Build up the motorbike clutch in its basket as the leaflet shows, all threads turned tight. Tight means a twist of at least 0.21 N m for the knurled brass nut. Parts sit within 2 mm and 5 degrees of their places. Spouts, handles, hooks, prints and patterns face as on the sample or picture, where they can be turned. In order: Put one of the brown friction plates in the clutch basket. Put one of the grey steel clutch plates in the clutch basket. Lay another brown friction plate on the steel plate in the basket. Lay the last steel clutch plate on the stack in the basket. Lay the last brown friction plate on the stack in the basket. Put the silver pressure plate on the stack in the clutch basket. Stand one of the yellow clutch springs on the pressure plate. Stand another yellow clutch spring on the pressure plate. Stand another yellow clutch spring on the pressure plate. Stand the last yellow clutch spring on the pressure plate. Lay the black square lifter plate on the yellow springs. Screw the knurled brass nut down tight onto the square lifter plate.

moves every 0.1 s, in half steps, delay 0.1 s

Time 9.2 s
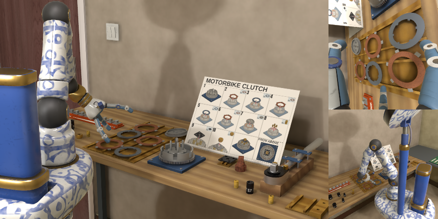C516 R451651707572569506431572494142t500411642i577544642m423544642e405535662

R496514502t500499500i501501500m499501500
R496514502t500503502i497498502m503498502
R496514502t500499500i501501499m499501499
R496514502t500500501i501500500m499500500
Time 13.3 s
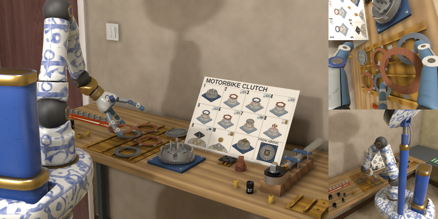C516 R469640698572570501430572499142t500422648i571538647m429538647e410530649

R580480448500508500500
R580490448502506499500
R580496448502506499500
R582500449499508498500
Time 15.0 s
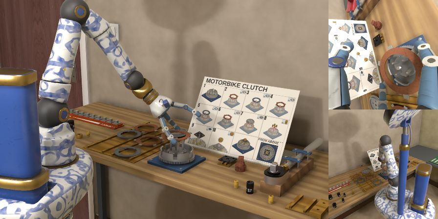C516 R519638668572569492431572508142t500422648i571538646m429538647e424532647

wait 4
R502510499502500504500
R506522499501500506500
R504540500500500504500
R499552498
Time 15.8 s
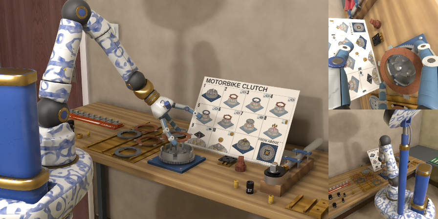C516 R520641668570571492429570508142t500422648i571538647m429538647e427534651

R497548497
R497536497
R497530497
R495528498
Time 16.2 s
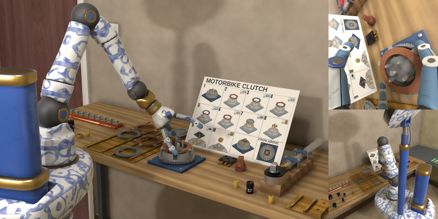C516 R520650668569572492429570509142t500422648i571538647m429538647e432537655

R495524498
R497520497
R497512499t500498499i495501501m504500501
Rt500493497i501504499m499503499
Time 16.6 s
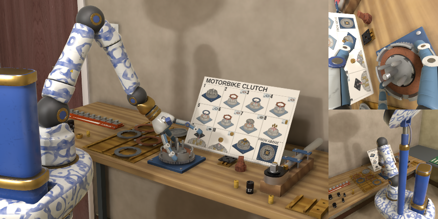C516 R520655668569572492429570508142t500422648i571538646m429538647e435539657

Rt500491496i504506498m495505497
Rt500493497i504505498m495505497
Ri503504498
hold
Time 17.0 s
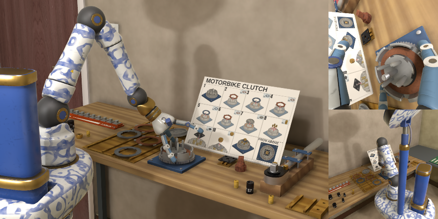C516 R520656668569572492429570508142t500414644i575543644m425543644e436539658

Ri500500499
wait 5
R497502497
hold
hold
R497502497
hold
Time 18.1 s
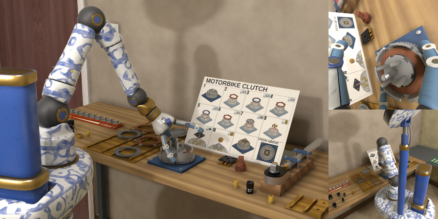C516 R520656668569572492429570509142t500413644i575544643m424544644e436539658

hold
R497488497
R497472497t500504502m502499501
R495456498506506504500t500510503i496497504m507496503
R493448499512512508500t500512502i493496503m510494503
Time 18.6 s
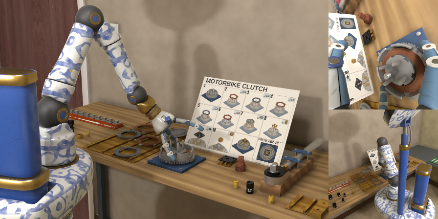C516 R520652667569572492429569509142t500415645i575544643m425543644e431536655

R484458503517518510500i491495503
R471476508521524513500i491495501m509495501
R460490513522526515500i489494500m511494500
R452498515522526515500t500503500i490494500m510494500
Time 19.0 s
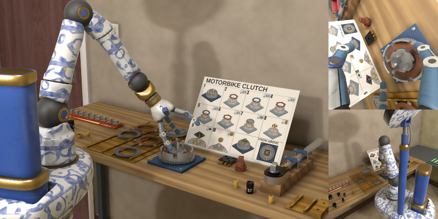C516 R517644669563578493426562526134t500426646i566538647m435537647e426533649

R449502514522528515500t500508500i496498500m504498500
R449502514520528515500t500509500i496498500m503499500
R447504514518528516500t500501500m503498500
R447506514518530516500t500499501i493496501m507496501
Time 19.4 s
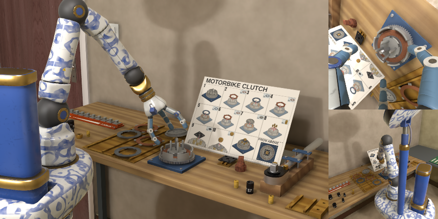C516 R507643673552585494428548551116t500433647i557533647m444533647e423531644

R449506514518530516500t500501500i499499500m500499500
R452508515516530517500t500502500i498499500m501499500
R452510515514530518500t500505500i496497500m503498500
R452512515514532518500t500501500i501500500m499501500
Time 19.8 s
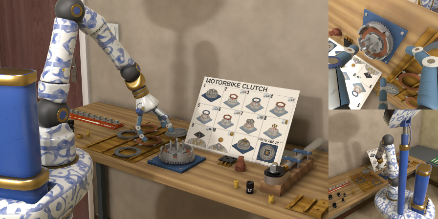C516 R496644676540591496437531572109t500434647i553531647m447530647e421530641

R452514515514532516500t500502500i502501500m497502500
R454516514512532517500
R454518514512532517500
R455520513510532518500
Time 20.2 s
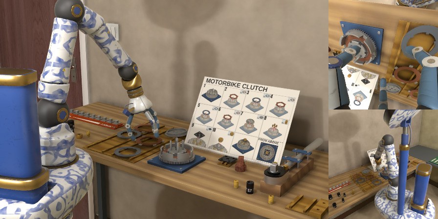C516 R485647680528596497454516587109t500437647i554531647m446531647e421530642

R455522513507532516500
R456524515507532516500
R456526515507532516500
R457528512507532516500
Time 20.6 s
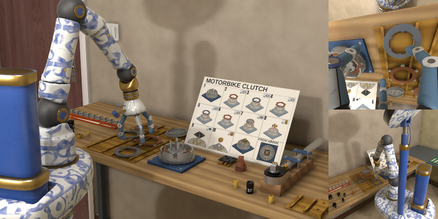C516 R476652683515599498476505597109t500437647i554531647m445531647e422531644

R461526511505530515500
R465524509504526514500
R473518508503520512500
R483510505501512508500
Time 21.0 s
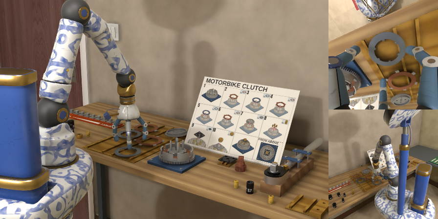C516 R467658686503600500499500600110t500437647i554531647m445531647e425532648

hold
R495502498
R497502497500500500500
hold
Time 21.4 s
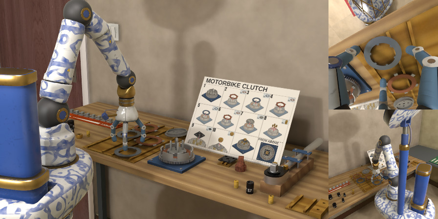C516 R465659687500600500504500600110t500437647i554531647m445531647e426533649

R497502499
R497510499499498498500
R497522497499494498500
R498532496500492500500
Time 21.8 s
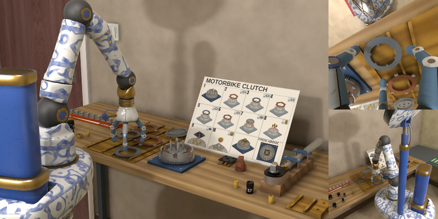C516 R465660687500600500504500600110t500437647i554531647m445531647e427533650

R499536498502492499500
R497530499
R497522499
R497512499499500498500
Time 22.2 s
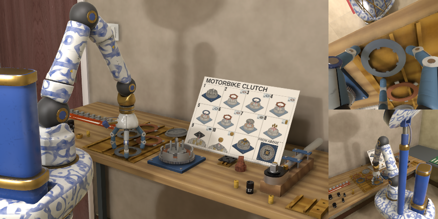C516 R465667687500600500499500600110t500437647i554531647m445531647e430536653

hold
hold
Rt500504500i498499500m502499500
Rt500506500i496498500m504498500
hold
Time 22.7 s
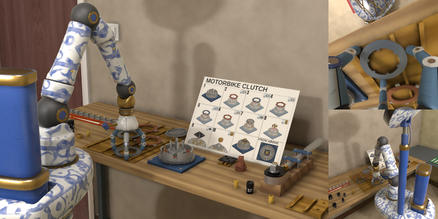C516 R466668687501600500499500600109t500438647i554531647m445531647e431536655

Ri496498500m504498500
hold
Rt500498500
Rt500502500i494497500m505497500
Rt500502500m506497500
Rt500504500i493496500m507496500
Rt500504500
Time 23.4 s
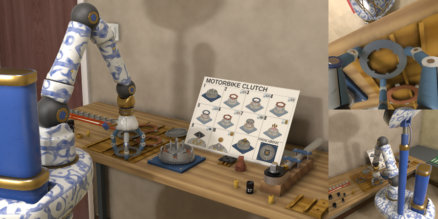C516 R466668687501600500499500600100t500441647i550529647m450529647e431536655

R497502497
R497502497500504500500
R496502495500508500500
R493502494500516500500
R492502491500522500500
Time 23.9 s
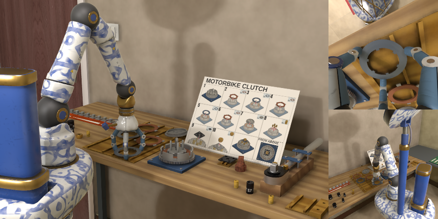C516 R465669686500600500505500600100t500442647i550528647m450529647e431536655

R492502491500526500500
R492502491500524500500
R492502492500518500500
R494502496500512500500t500503500i495498500m505497500
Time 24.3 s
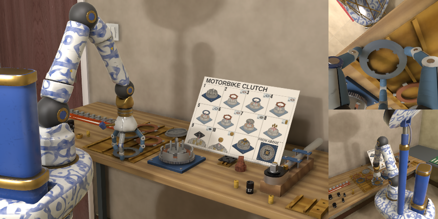C516 R464669685500600500522500597100t500442647i550528647m450529647e429536654

Rt500501500i498499500m502499500
Rt500499500i501500500m499500500
R497500497t500499500i501501500m499501500
Rt500498500i502501500m498501500
Rt500497500i502501500m498501500
R497502499t500496500i503502500m497502500
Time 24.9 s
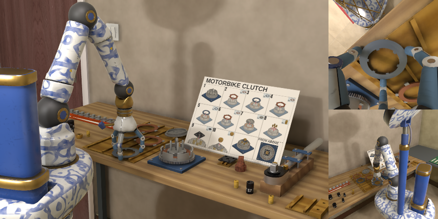C516 R464668684500600500524500597104t500440647i552529646m448530646e429536654

Ri503502500m497502500
hold
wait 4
R497500499500496500500
R497500499500490500500
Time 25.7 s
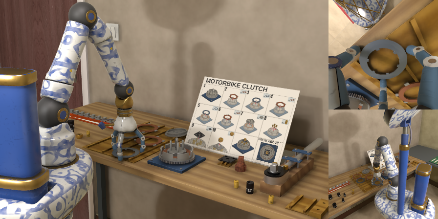C516 R464669684500600500523500597111t500436647i555531647m445532647e429536654

R497502499500482500500
R496502500499474498500
R496500500499470498500
R497500499500470500500
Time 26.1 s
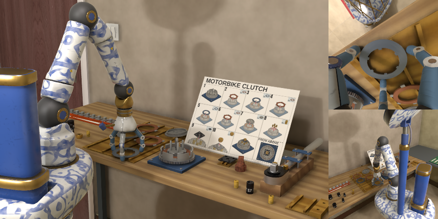C516 R464669684501600500508500600111t500436647i555532646m445532647e430536654

R499502498500478500500
R497502499500486500500
hold
hold
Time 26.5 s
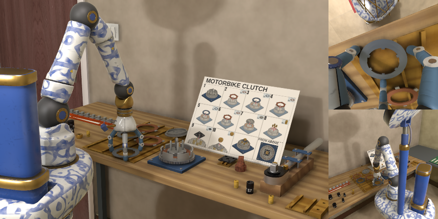C516 R464669684500600500494500600111t500436647i555532646m445532647e431536653

Rt500505500i497499500m503498500
Rt500507500i495498500m505497500
Ri495497500
Rt500499500i498499500m501499500
Rt500502501i494496501m506497501
hold
Rt500505500i493496501m507496501
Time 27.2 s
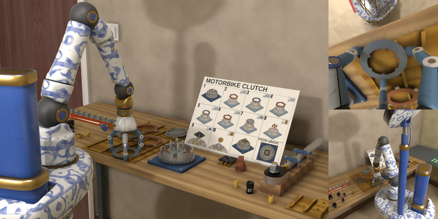C516 R464668684500600500494500600103t500441647i552530647m448530647e431536653

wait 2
R497490497
R497478497
R503456497500502500500
R515438494500506500500
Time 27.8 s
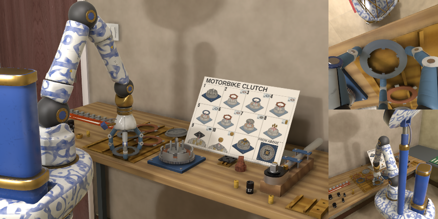C516 R464665684500600500494500600103t500441647i552530647m449529647e427533649

R538434488500508500500
R559440481500508500500
R573448477500508500500
R580456474500508500500
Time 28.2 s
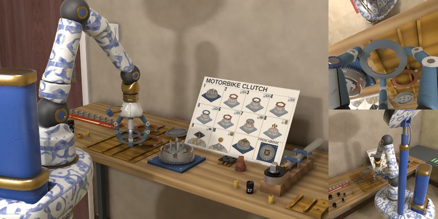C516 R472652682500600500499500600103t500441647i552530647m449529647e425531643

R583466470500510500500
R586476471499510498500
R589488469499508498500
R587498470500508500500
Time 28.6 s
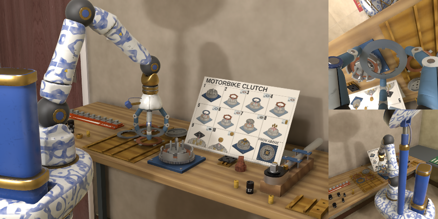C516 R491644676500600500506500600103t500441647i552530647m449529647e430532642

R580502474500508500500
R568504477501506497500
R547504482501504497500
R526504489
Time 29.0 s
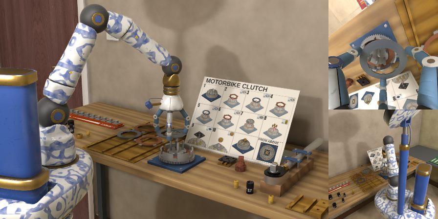C516 R511644669499600501511500599103t500441647i552530647m448529647e443538645

R509502496499502498500
R501502497
hold
hold
